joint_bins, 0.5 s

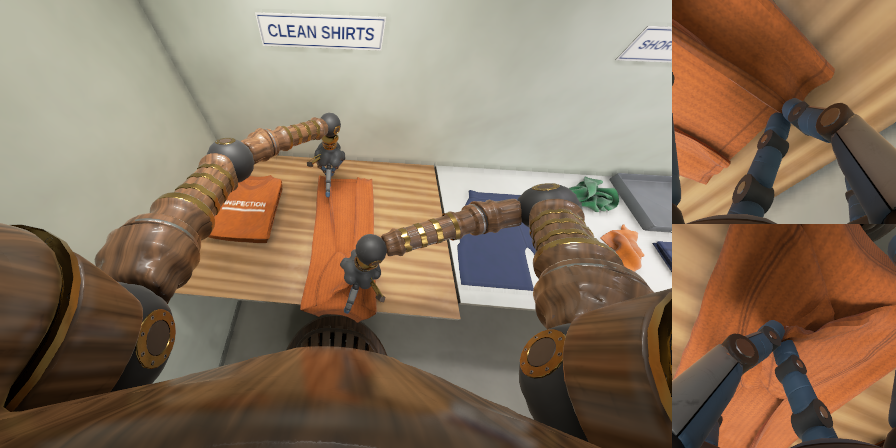R joints 36 69 -129 132 46 -74 30, 348 -45 871, 1 7 -100, 20 98 7, 0, tips 0 -13 184, 115 0 177, -4 3 180, -115 0 177. L joints 15 69 -94 50 72 -71 -49, 856 100 877, 8 3 -100, -2 100 3, 0, tips 0 12 182, 129 0 171, 0 -6 182, -116 0 177. Torso joints 471. Base. Head 5 60. Camera 105 5 1698, 49 4 -87, 9 -100 0

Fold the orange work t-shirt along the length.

154 137 107 126 109 181 86 0 128 128 128 128 128 128 128 128 128 128 128 128 108 125 125 107 120 130 130 0 128 128 128 128 128 128 128 128 128 128 128 128 128 128 128 128 128 128
